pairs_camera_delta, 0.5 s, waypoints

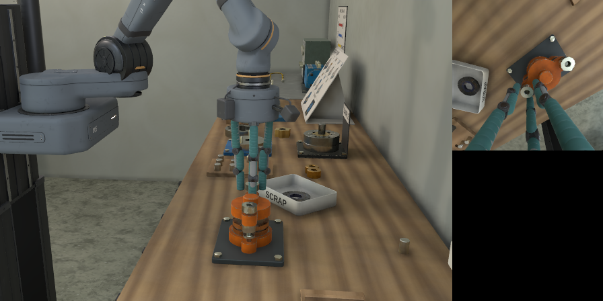R 51 70 995, 0 96 28, 1 28 -96, 34. Base. Camera 1295, 0 -96 -28

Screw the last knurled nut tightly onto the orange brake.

position x=+1 y=+0 z=+0 rotation rx=-0.2 ry=-62.3 rz=-18.1
